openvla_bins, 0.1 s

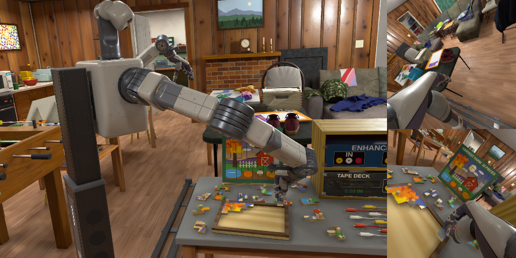R 319 244 1165, -2 93 38, -13 -38 92, 3, tips 15 37 125, 24 54 126, 6 56 125, -10 41 58, -22 41 52. L -55 -270 1727, 6 97 25, -82 19 -54, 96, tips 15 12 123, 21 -106 124, 4 -106 125, -13 -107 122, -28 -104 102. Base. Camera 611, -6 -97 -25

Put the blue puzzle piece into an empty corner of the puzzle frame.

128 132 129 128 128 128 0 128 128 128 128 128 128 128 128 128 128 128 128 128 128 128 128 128 128 128 128 128 255 128 128 128 128 128 128 128 128 128 128 128 128 128 128 128 128 128 128
